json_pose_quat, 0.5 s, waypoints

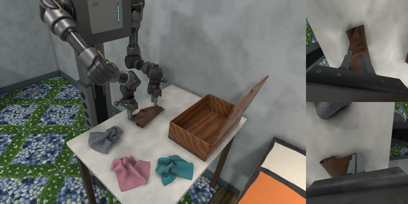R 338 -36 26, 3 0 -100, -100 -7 -3, 2. L 392 129 85, 0 0 -100, 93 -36 0, 31. Base. Camera 1098 -664 822, -55 61 -57, 72 69 4
{"right": {"position": [0.338, -0.036, 0.026], "rotation": [0.010, -0.731, 0.682, -0.013], "gripper": 0.002}, "left": {"position": [0.392, 0.129, 0.085], "rotation": [0.000, -0.825, -0.565, 0.000], "gripper": 0.031}, "base": [0.000, 0.000, 0.000]}

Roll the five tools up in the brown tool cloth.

{"right": {"rotation": [0.010, -0.731, 0.682, -0.012], "gripper": 0.000}, "left": {"position": [0.398, 0.122, 0.078], "rotation": [0.001, -0.912, -0.410, 0.000], "gripper": 0.028}, "base": [0.000, 0.000, 0.001]}
